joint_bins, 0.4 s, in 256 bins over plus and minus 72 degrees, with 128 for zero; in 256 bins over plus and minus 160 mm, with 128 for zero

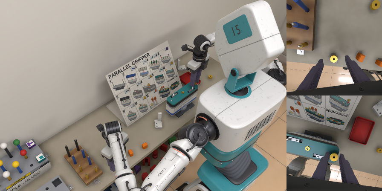R joints 107 36 -97 116 -76 87 68, 379 -117 989, 0 0 -100, 19 -98 0, 31. L joints 122 108 -122 127 82 -94 41, 275 450 897, 0 -1 -100, 33 -94 1, 67. Torso joints 360. Base. Camera -320 747 2070, 54 -40 -74, -60 -80 0

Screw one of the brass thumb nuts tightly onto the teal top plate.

121 128 136 127 125 134 39 61 128 128 128 128 128 128 128 133 128 128 128 128
